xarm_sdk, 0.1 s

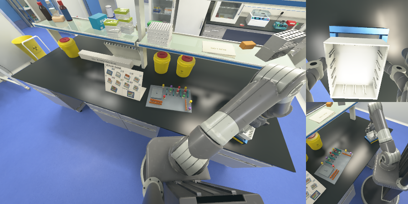R 274 -561 114, 0 0 -100, 72 -69 0, 104, tips 0 -67 176, 30 95 176, 0 60 178, -30 106 172. Base. Camera 11 153 892, 55 -2 -83, -4 -100 0
arm.set_servo_cartesian([274.1, -560.7, 113.6, -179.8, -0.1, 46.2])
arm.set_gripper_position(580)
arm.move_thumb(0.0, -67.5, 176.1)
arm.move_index(30.3, 94.7, 176.5)
arm.move_middle(0.0, 59.8, 178.1)
arm.move_ring(-30.3, 106.0, 171.6)
base.move(0.0, 0.0, 0.0)

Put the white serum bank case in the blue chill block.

arm.set_servo_cartesian([273.9, -562.3, 111.8, -180.1, 0.2, 46.0])
arm.set_gripper_position(497)
arm.move_thumb(0.0, -51.1, 176.8)
arm.move_index(30.3, 95.0, 176.1)
arm.move_middle(0.0, 36.0, 176.3)
arm.move_ring(-30.3, 108.0, 170.6)
